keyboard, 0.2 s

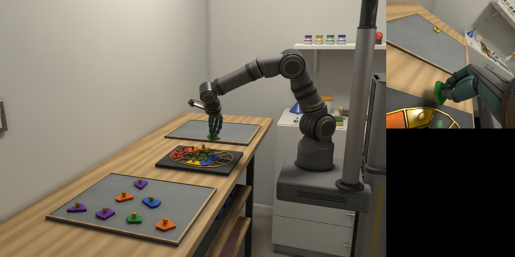R 75 434 1415, -17 99 4, 61 7 79, 4, tips 14 30 105, 20 45 105, 5 47 106. Base. Camera 512, -1 28 96, 100 2 0

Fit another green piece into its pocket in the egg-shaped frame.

> d2 f9 s32 k1 e10 j1 x4
